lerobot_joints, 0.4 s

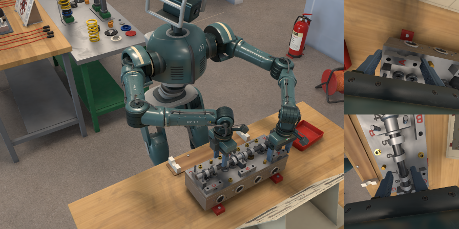R joints 92 26 -90 83 92 -91 -33, 517 -102 179, 0 1 -100, 100 1 0, 40. L joints 83 24 -86 67 84 -89 43, 573 151 122, 0 0 -100, 1 -100 0, 86. Torso joints 417. Base. Camera 1218 -696 1162, -67 37 -64, 50 87 -2
{"right_j1.pos": 92.1, "right_j2.pos": 25.5, "right_j3.pos": -90.4, "right_j4.pos": 82.8, "right_j5.pos": 92.1, "right_j6.pos": -90.6, "right_j7.pos": -33.2, "right_grip.pos": 37, "left_j1.pos": 83.1, "left_j2.pos": 24.5, "left_j3.pos": -85.8, "left_j4.pos": 66.9, "left_j5.pos": 84.1, "left_j6.pos": -88.8, "left_j7.pos": 42.7, "left_grip.pos": 78, "t1.pos": 417.2, "forward.pos": 0.0, "left.pos": 0.0, "turn_left.pos": 0.0}

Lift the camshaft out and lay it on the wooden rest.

{"right_j1.pos": 92.1, "right_j2.pos": 25.5, "right_j3.pos": -90.4, "right_j4.pos": 82.8, "right_j5.pos": 92.1, "right_j6.pos": -90.6, "right_j7.pos": -33.2, "right_grip.pos": 37, "left_j1.pos": 83.5, "left_j2.pos": 24.5, "left_j3.pos": -85.6, "left_j4.pos": 67.0, "left_j5.pos": 84.3, "left_j6.pos": -89.2, "left_j7.pos": 42.8, "left_grip.pos": 80, "t1.pos": 417.2, "forward.pos": 0.0, "left.pos": -0.1, "turn_left.pos": 0.0}
